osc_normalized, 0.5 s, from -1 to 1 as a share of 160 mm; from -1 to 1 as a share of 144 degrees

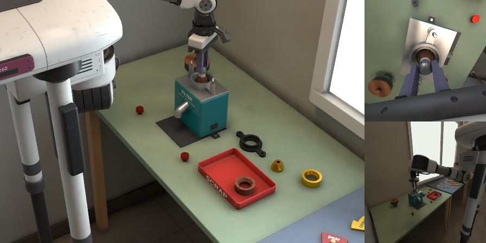R 688 157 218, 0 0 -100, -88 -48 0, 25. Base. Camera -245 -1120 1212, 44 66 -61, 83 -55 2

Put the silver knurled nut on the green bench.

[-0.336, 0.161, -0.009, 0.001, 0.000, -0.101, 1.00, 0.000, 0.000, 0.000]
